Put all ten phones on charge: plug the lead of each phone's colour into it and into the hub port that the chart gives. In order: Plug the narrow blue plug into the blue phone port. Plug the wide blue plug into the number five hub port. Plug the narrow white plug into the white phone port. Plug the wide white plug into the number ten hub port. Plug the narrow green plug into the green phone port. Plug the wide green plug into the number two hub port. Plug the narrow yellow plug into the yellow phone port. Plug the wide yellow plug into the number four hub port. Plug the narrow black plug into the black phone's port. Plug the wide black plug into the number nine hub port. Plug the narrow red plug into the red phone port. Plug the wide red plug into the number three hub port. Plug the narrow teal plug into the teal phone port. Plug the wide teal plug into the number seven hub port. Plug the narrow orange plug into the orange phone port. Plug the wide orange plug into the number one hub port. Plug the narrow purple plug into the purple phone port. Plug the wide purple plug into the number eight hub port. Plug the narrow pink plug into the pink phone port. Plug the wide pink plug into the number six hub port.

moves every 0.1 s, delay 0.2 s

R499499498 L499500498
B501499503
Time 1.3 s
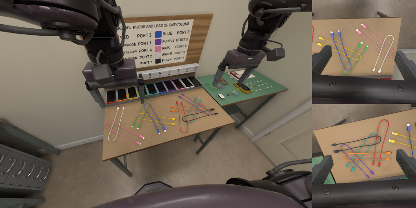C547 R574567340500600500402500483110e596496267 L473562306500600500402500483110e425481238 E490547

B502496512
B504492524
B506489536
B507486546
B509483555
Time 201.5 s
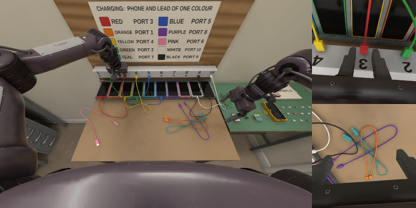C555 R587619321475597503489500401110e629546249 L442618388500592539400500499027e403540298 E500555

L554503477499521500500
L559507483500523500500e519499512
L559508484500523500500
L558507483500523500497
L557507481500523499497
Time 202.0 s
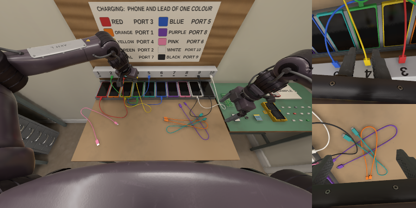C555 R587619321475597503489500401110e629546250 L466617373511592537405500530027e403539298 E500555

L556507481500523499500e528503513
L552507482500522500500e530501512
L546506483500520500500e528502510
L535505486500515499500e522503507
L522503490500510499500
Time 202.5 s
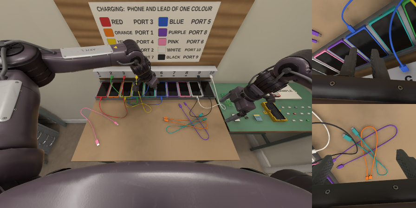C555 R587619321475597503489500401110e629546250 L498622364526592529427500568024e418540305 E500555

L510501494
L502499497500501500500
L499499499
hold
hold
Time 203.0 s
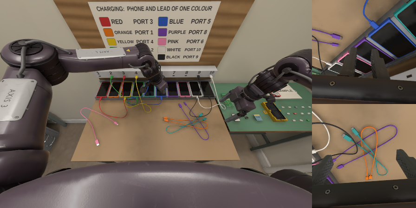C555 R587619321475597503489500401110e628546250 L509623359531592524439500579024e424541307 E500555

hold
B498497496
B493487483
B485474466
B477464452
B472457443
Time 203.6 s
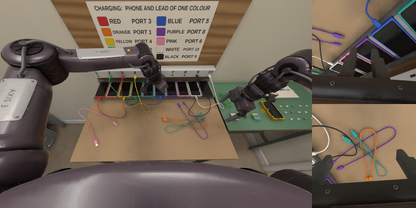C556 R588618321476597502489500401110e631546249 L510624359531592523439501579024e427540306 E500555

B471455440
B473457443
B478465452
B485476467
B493488484
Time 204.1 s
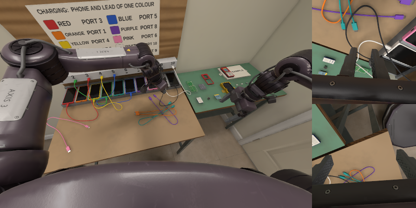C555 R587619321475597503489500401110e627546250 L509623359530592524439500579024e423540308 E500555

hold
hold
hold
hold
hold
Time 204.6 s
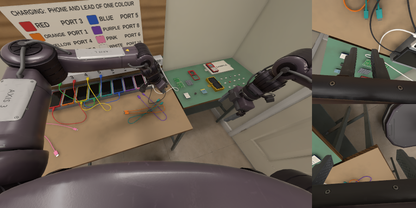C555 R586619322476597503489500401110e628545251 L508624360531592524439500579024e424541307 E500555

hold
hold
hold
hold
L499513500
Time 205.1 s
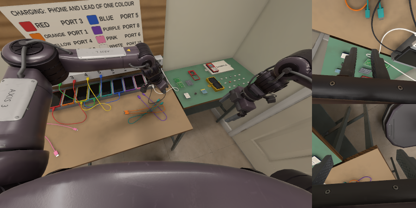C555 R587619321475597503489500401110e628546250 L509623360531592524439500579024e424540308 E500555

L500529500
L500542500
L499546502
L498539501e509520502
L498527500
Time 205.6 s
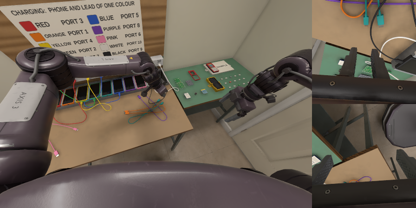C555 R587619321475597503489500401110e628546250 L509635360531592523439500579024e426547309 E500555

L499513499
L499503499
hold
hold
hold
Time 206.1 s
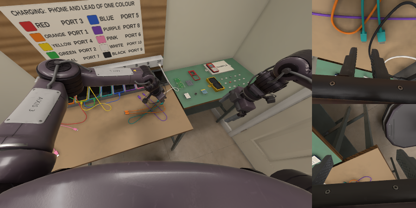C555 R587619321475597503489500401110e628546250 L509648361531592524439500579024e428554309 E500555

hold
hold
L500498498
hold
hold
hold
L499499499500500500476
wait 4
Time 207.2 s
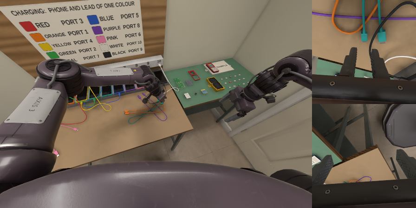C555 R587619321475597503489500401110e628546250 L509648361531592524439500579024e428554309 E500555

hold
L497503496501497500500
L494508489501492500500
L495512489500491499500
L501514497500495499500
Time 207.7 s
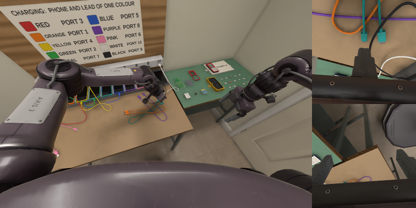C555 R587619321475597503489500401110e628546250 L509649360530592525437500578000e428554309 E500555

L505514505500498500500
L504511508
L501506506500500500517
L499502502
hold
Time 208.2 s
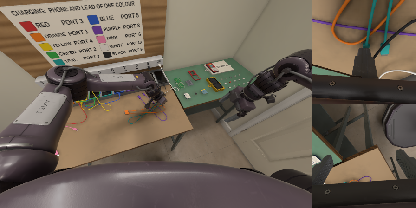C555 R587619321475597503489500401110e628546250 L509656360528592527431500572000e430560309 E500555

hold
hold
hold
L499501500
L499504499
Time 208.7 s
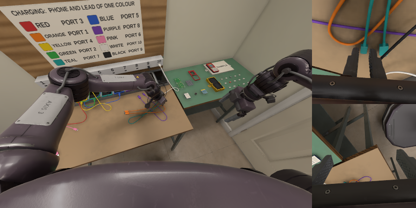C555 R587619321475597503489500401110e628546250 L509657361528592527431500572017e430560309 E500555

L499506499
L499505499
hold
hold
L499500499500500500483
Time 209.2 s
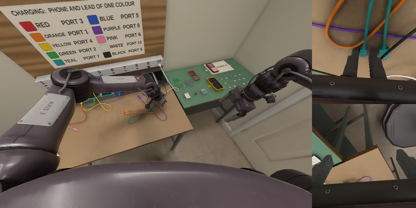C555 R587619321475597503489500401110e628546250 L509659361528592527431500572017e431562309 E500555

hold
hold
hold
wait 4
L493494493e494494500
L487487488500498500500e485488499
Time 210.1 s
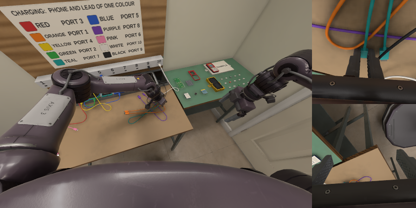C555 R587619321475597503489500401110e628546250 L509659361528592527431500572011e431562309 E500555

L486479488500492500500
L489474490500488500500
L494469493502490498500
L500464494504495497500
L506457492507505494500e481482496
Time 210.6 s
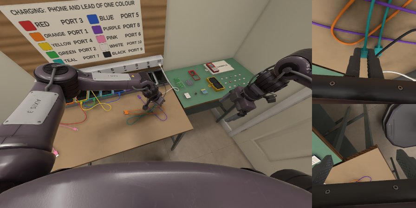C555 R587618321475597503489500401110e629546250 L504651356525592530424500564011e424556308 E500555

L511452489509513492500e477481493
L512447488509515491500e477481491
L511444488508514491500e477483489
L508443489507510492500e479482488
L506442490505506493500e484480489
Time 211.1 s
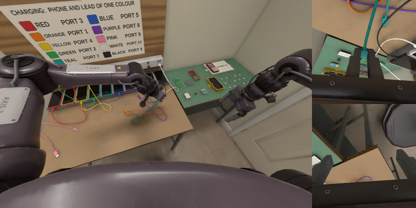C555 R587619321475597503489500401110e628546250 L508627352540584538431500572011e412546304 E500555

L504440491505504493500e487481489
L503439492505502493500e488483489
L501439492504502494500e489484489
L501439492504502494500e491482489
L501440492504502494500e493482489
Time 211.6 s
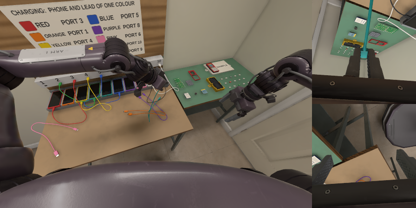C555 R587619321475597503489500401110e629546250 L512594347555572542440500580011e402536297 E500555

L502440491504502494500e494483489
L501440491504502494500e494485489
L501439491504502494500e495485490
L500439491504501494500e497484490
L500439491504501494500e498486491
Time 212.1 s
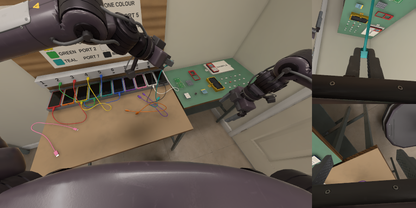C555 R587619321475597503489500401110e629546250 L513560343564562545443500582011e397526290 E500555

L500441492504502494500e501486492
L500444493503501495500
L500450494502501497500
L499457496502501498500
L499463498501500499500
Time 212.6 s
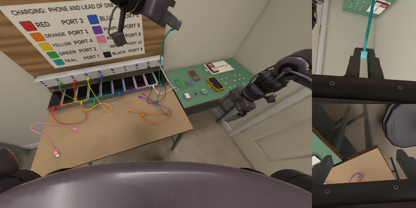C555 R587619322475597503489500401110e629546250 L514527339572551547445500583011e397517285 E500555

L499467499e510484496
L499471499e509485496
L498476498e508488497
L498486498
hold
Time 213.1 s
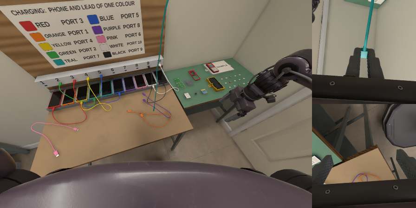C555 R587619322475597503489500401110e629546250 L514507338573550547445500584011e402509283 E500555

hold
hold
hold
L499499498
hold
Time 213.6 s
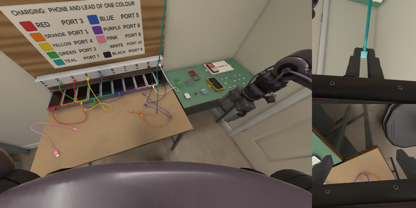C555 R587619322475597503489500401110e629546250 L514504338573550547445500584011e403507282 E500555

hold
hold
hold
hold
hold
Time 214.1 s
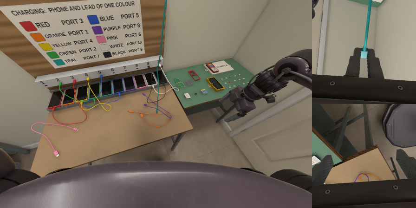C555 R587619322475597503489500401110e629546250 L514504338573550547445500584011e403507282 E500555

hold
L496500498
L486503495500502500500
L473507491500505499500
L463510488501507499500
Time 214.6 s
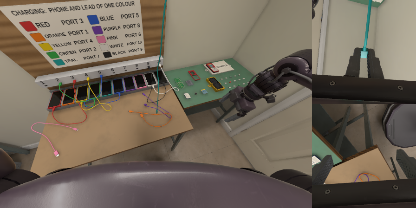C555 R587619322475597503489500401110e628546250 L513504338573550547445500584011e402507282 E500555

L457512487501508499500
L456512486500508500500
L458512486500508500500e472523477
L458513485500508500500
L457512485500508500500
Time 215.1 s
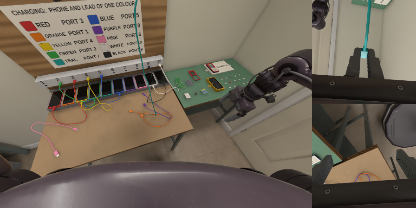C555 R587619322475597503489500401110e629546250 L494510333579548539456500590011e386520274 E500555

L457513486500508499500
L457514486500508499500
L457515486500508500500
L459517486500508500500
L461520487499508500500
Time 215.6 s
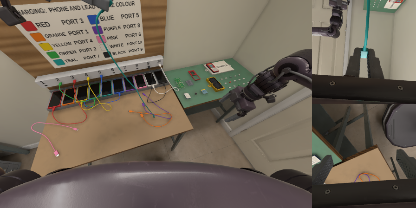C555 R587619322475597503489500401110e629546250 L471517325584547527470500595011e373534259 E500555

L462522488500507500500
L462525489500506500500
L464528492499504500500
L468532503499498502500
L473537515499491505500
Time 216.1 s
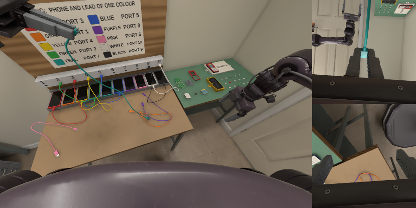C555 R587619322475597503489500401110e629546250 L449529319588546515483500599011e369543246 E500555

L480540529498481507500
L485541539497473509500
L486542543496468510500
L485544543495464510500
L483548538493463509500
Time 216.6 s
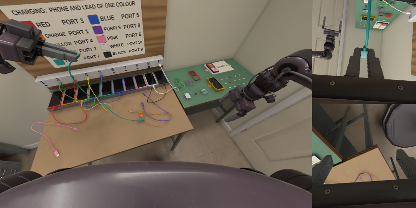C555 R587619322475597503489500401110e629546250 L435550330577555533460501591011e368548240 E500555

L481553531493465507500
L482557523493468506500
L484559515494472504500
L486560510494476503500
Re499499502 L487561506494477502500e502499517
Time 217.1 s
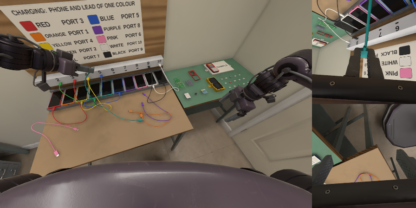C555 R587619322475597503489500401110e629546250 L425579349535571562413500549011e368548242 E500555

L489561504494478502500
L490561502494478501500
L491563500494478500500
L492562499494478500500e510506535
L493561499494479499500e512507537
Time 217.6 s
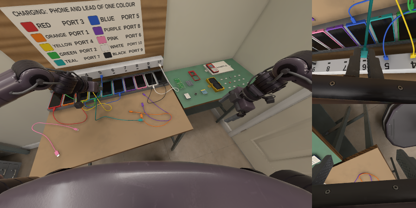C555 R587620322475597503489500401110e629546250 L418615353504580560400500507011e369550252 E500555

L493556503495481499500e514510537
L492546513496487499500
L491532524498494499500
L492516526500498500500
L494504522
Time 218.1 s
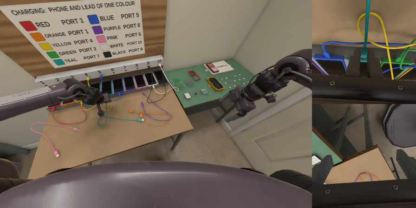C555 R587619322475597503489500401110e629546250 L413646356485586549404500472011e376555270 E500555

L496499512
hold
hold
hold
hold
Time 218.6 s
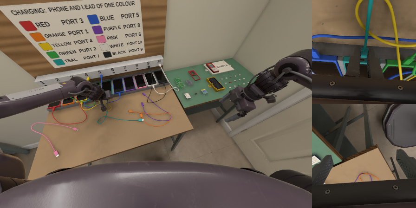C555 R587619321475597503489500401110e629546250 L410650365484586549405500470011e380557276 E500555

L501499500
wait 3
L500500499
hold
L499500501500500499500
L498500504
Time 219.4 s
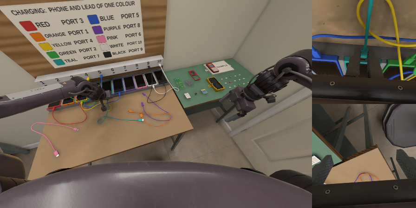C555 R587619321475597503489500401110e629546250 L410650365484586549405500470011e380557276 E500555

L498500506
L498500505
L498500504
L498500504
L497500505
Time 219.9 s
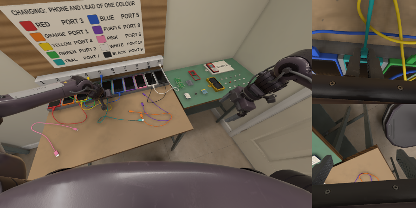C555 R587619321475597503489500401110e629546250 L410651368485586549405500470011e381557278 E500555

L497500506
L496500508
L496500509501499500500
L496500509
hold
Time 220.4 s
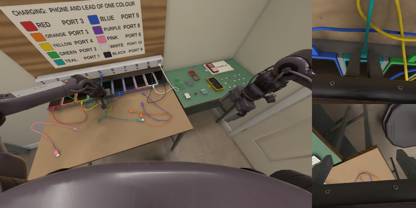C555 R587619322475597503489500401110e629546251 L409651370485586548404500470011e382558280 E500555

hold
L498500503
L499500500502500500512
L499500500501500500500
hold
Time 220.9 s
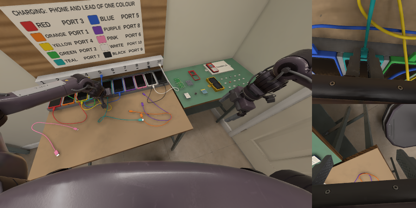C555 R587619322475597503489500401110e629546251 L409651370485586548405500470011e382558280 E500555

hold
L500498499
L501487495e499493499
L503475490
L507466482500501500500
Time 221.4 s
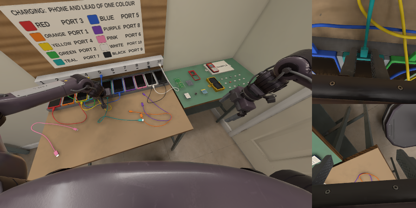C555 R587619321475597503489500401110e629546250 L409650370485586548405500470023e382558279 E500555

L513460476500505500500
L528459474499515500500
L542462473498524500500
L550466473497530500500e497488492
L553470472497534500503e498489495
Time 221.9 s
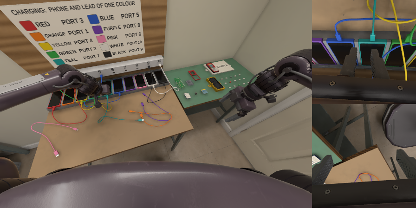C555 R587618321475597503489500401110e629546250 L419630359493586550401500485023e376551270 E500555

L553475469497537501500e500491499
L553483467497539501500
L550498468497539501500
L546513471497539502500
L541532474497540502500
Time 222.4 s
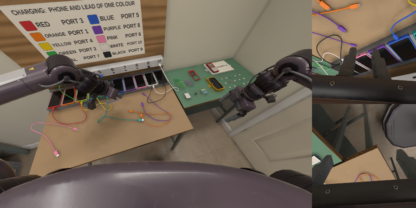C555 R587619322475597503489500401110e629546250 L448617343523589540414499551026e375546268 E500555

L535545478498539502500e515509526
L529549480499537502500e518511528
Re499497502 L523547481499534502500e520513527
L516538484499527501500e518510521
L510526489500519501500e514509515
